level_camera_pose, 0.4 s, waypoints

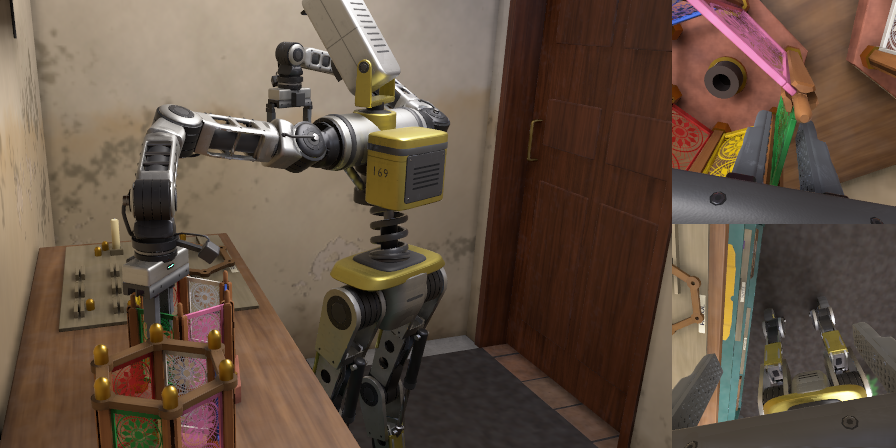R -117 302 1768, 0 100 0, 72 0 69, 110. L -264 475 942, 0 100 0, -32 0 -95, 22. Base. Camera 633, 1 30 95, 100 -3 0
R471576692500600500572500569110 L434619485500600500468500405022 B500500500

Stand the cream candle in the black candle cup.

L433605487500600500467500406022
